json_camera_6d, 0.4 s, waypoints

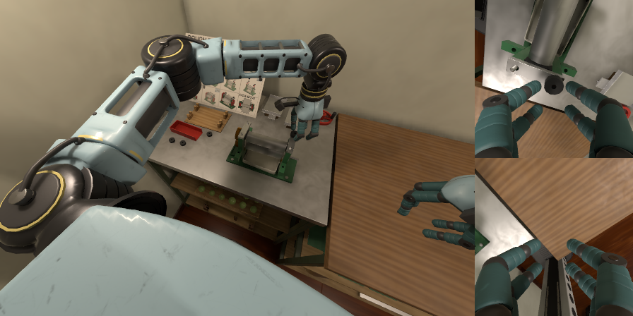R 385 122 328, 0 55 83, 52 71 -48, 32, tips 19 -24 131, 19 24 131, -19 24 131, -19 -25 131. L 205 -86 510, 12 55 83, 0 -83 56, 30, tips 18 23 131, 19 -24 132, -19 -23 131, -19 23 131. Base. Head 29 56. Camera 556, 0 -56 -83
{"right": {"position": [0.385, 0.122, 0.328], "rotation": [0.857, -0.431, 0.283, 0.515, 0.712, -0.477], "gripper": 0.032, "thumb": [0.019, -0.024, 0.131], "index": [0.019, 0.024, 0.131], "middle": [-0.019, 0.024, 0.131], "ring": [-0.019, -0.025, 0.131]}, "left": {"position": [0.205, -0.086, 0.510], "rotation": [-0.993, 0.072, 0.099, -0.005, -0.832, 0.555], "gripper": 0.030, "thumb": [0.018, 0.023, 0.131], "index": [0.019, -0.024, 0.132], "middle": [-0.019, -0.023, 0.131], "ring": [-0.019, 0.023, 0.131]}, "base": [0.000, 0.000, 0.000], "head": [0.498, 0.979]}

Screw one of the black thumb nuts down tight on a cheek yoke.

{"right": {"position": [0.385, 0.122, 0.328], "rotation": [0.857, -0.431, 0.282, 0.515, 0.712, -0.477], "gripper": 0.032, "thumb": [0.019, -0.025, 0.131], "index": [0.019, 0.024, 0.131], "middle": [-0.019, 0.025, 0.131], "ring": [-0.019, -0.025, 0.131]}, "left": {"position": [0.195, -0.097, 0.521], "rotation": [-0.418, 0.817, -0.398, -0.907, -0.348, 0.239], "gripper": 0.030, "thumb": [0.018, 0.023, 0.131], "index": [0.019, -0.024, 0.132], "middle": [-0.019, -0.023, 0.131], "ring": [-0.019, 0.023, 0.131]}, "base": [0.000, 0.000, 0.000], "head": [0.497, 0.979]}
